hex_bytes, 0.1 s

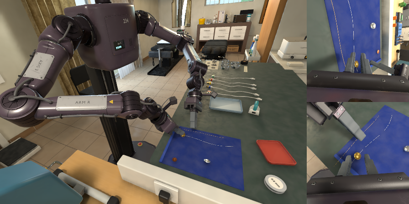R 76 449 480, 61 76 24, 36 0 -93, 33. L 145 450 500, -16 71 -69, -47 -67 -58, 13. Base. Camera 500, -4 53 85, 100 8 0

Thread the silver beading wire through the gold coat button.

7DF83A714800800800B4081A7FB6FE800800800E1B800800800
